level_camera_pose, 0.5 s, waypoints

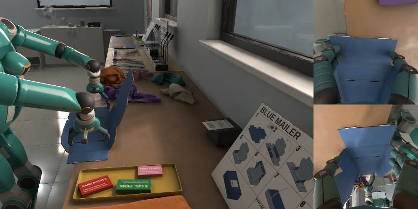R -259 498 861, -13 85 50, -98 -5 -17, 116, tips 0 -68 146, 12 65 146, -12 65 147. L -338 559 1325, -2 100 -1, 99 2 15, 116, tips 0 67 145, 12 -67 147, -12 -66 147. Base. Camera 576, 0 38 93, 100 0 0
R435624465487585550402495483116t500500500i500500500m500500500 L416640581498600499599502515116t500500500i500500500m500500500 B500500500

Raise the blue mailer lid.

R429632482496598521401499483116 L415644581500600499599501517101t500495502i500517504m500510502
